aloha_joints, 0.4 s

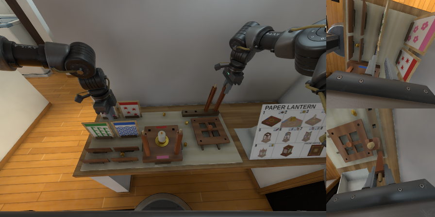R joints 109 21 -132 56 -70 33 31, 662 -355 220, 0 0 -100, 100 5 0, 20. L joints 111 33 -118 111 -69 11 78, 499 245 199, 0 0 -100, 100 4 0, 24. Torso joints 698. Base. Head 0 48. Camera 129 -8 657, 67 0 -74, 0 -100 -1
[1.946, 0.584, -2.055, 1.932, -1.203, 0.199, 1.353, 0.21, 1.896, 0.371, -2.304, 0.973, -1.228, 0.580, 0.545, 0.18, 0.698, 0.000, 0.000, 0.000, 0.000, 0.836]

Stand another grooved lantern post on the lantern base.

[1.947, 0.586, -2.054, 1.934, -1.203, 0.198, 1.354, 0.21, 1.946, 0.358, -2.315, 0.959, -1.273, 0.622, 0.517, 0.00, 0.698, 0.000, 0.000, 0.000, 0.000, 0.836]
